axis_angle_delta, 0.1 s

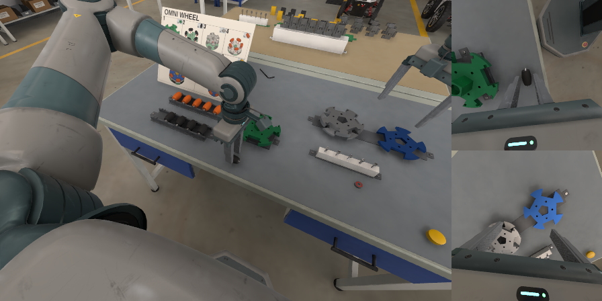R 777 -253 137, 0 0 -100, -70 -72 0, 128. L 447 172 37, 0 0 -100, -99 12 0, 35. Base. Camera 123 34 524, 54 27 -80, 45 -89 0

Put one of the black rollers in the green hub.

right position: 0.0 0.0 0.0; rotation: -0.99 0.10 0.07 0.1
left position: 0.0 0.0 -1.1
base: 0.0 0.0 0.0
